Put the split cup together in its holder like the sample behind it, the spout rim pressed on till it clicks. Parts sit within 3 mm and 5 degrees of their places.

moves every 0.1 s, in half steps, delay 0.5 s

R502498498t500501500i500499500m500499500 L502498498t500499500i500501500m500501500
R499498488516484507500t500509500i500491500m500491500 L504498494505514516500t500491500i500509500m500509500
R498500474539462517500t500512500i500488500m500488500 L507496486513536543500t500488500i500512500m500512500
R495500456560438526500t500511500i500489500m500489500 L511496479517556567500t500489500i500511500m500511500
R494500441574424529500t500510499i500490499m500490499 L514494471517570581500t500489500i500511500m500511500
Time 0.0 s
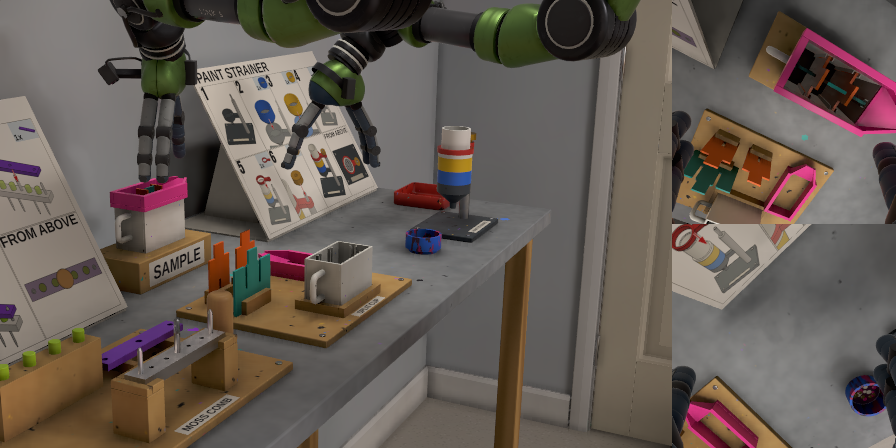C515 R499572621493600502588505547126t500425646i512574647m488574647e583515570 L444562566499600501507499600126t500575645i512426647m488426647e509501490

R492498433578416529500t500511500i500489500m500489500 L516492467512576587500t500489500i500511500m500511500
R489498427578412527500t500511500i500489500m500489500 L514492465508578589500t500489500i500511500m500511500
R485500423578410525500t500512500i500488500m500488500 L512494465502578590500t500489500i500511500m500511500
R481502421577410523500t500511500i500489500m500489500 L511494463500576590500t500489500i500511500m500511500
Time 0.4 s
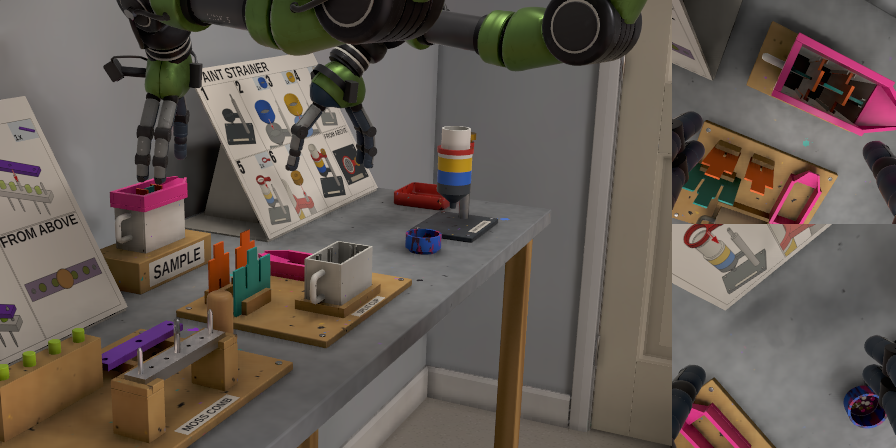C515 R498573620488599511583504556112t500435646i512564647m488564647e585516568 L444562565488599505516497599113t500566646i512436647m488436647e511504489

R482502417577408521500t500511500i500489500m500489500 L511494461496576592500t500489500i500511500m500511500
R480500412575408519500t500511500i500488500m500488500 L511494455492576592500t500489500i500511500m500511500
R480500408575406519500t500512500i500488500m500488500 L509492453490574594500t500489500i500512500m500512500
R478500404575406519500t500512500i500488500m500488500 L511492451488572591500t500488500i500512500m500512500
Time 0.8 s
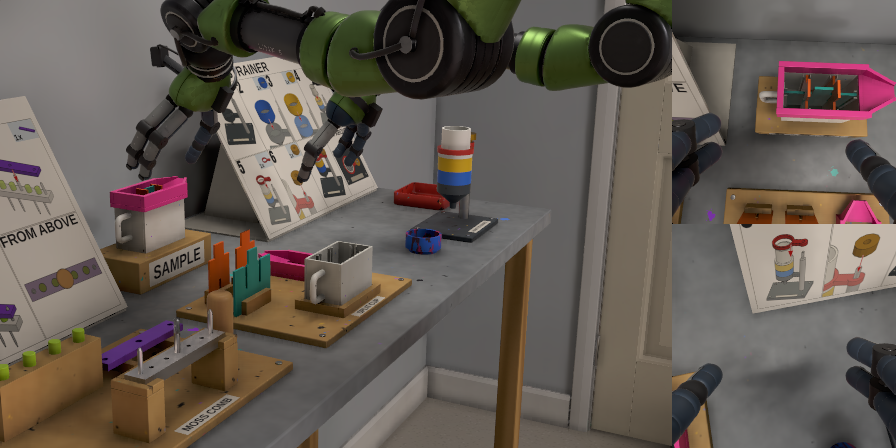C515 R497572611462584538552485584087t500447646i512552647m488552647e597522556 L445561561451584523553507584088t500553646i512448647m488448647e526515476

R478500404575404519500t500501500i500499500m500499500 L509490451486570591500t500488500i500512500m500512500
R476500404575404519500t500510497i500492498m500492498 L509490451482570591500t500487500i500513500m500513500
R476500406575404519500t500505500i500495500m500495500 L507490450480568593500t500487500i500513500m500513500
R476500408573406519500t500511498i500492499m500492499 L507490448478566593500t500495499i500504499m500504499
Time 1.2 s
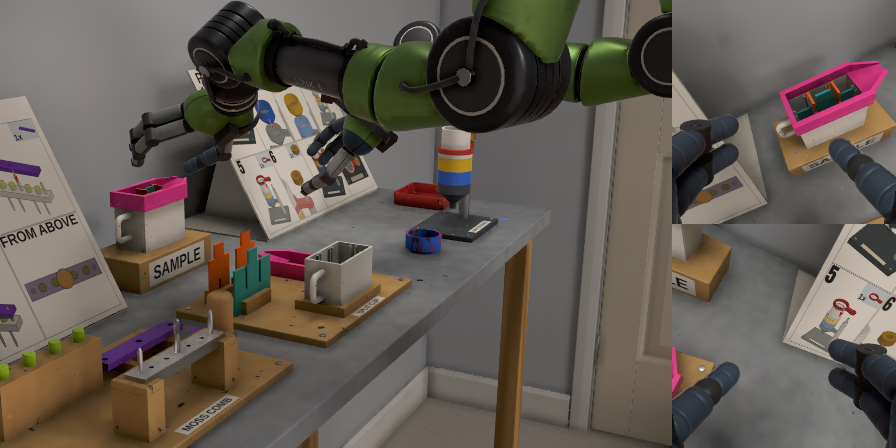C515 R493572598434561543513453587061t500460646i512538647m488538647e606524548 L446560555431556546571540558062t500540646i512461647m488461647e537521465

R476502408573406519500t500520494i500484496m500484496 L506490448476566595500t500484494i500512496m500512496
R476500410573406521500t500505499i500496499m500496499 L507490448474564594500t500495499i500504499m500504499
R476500414575406521500t500494502i500503501m500503501 L505488450469564596500t500486495i500512497m500512497
R476500416575406521500 L505488454467564596500t500504503i500499502m500499502
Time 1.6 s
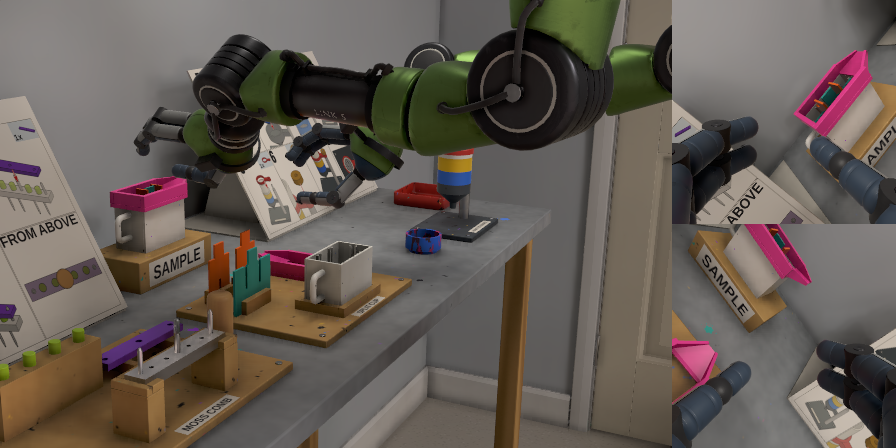C515 R488572583411539523481422560043t500470645i512530646m488530646e612524544 L447558548433527569559576528034t500526646i512475647m488475647e545523457

R475500420577408521500 L503488456465562596500t500494498i500505499m500505499
R477500424577408521500 L503488458463562596500t500508503i500495502m500495502
R477500428577408523500 L503488460461560596500
R478500434579408523500 L505486462459560595500
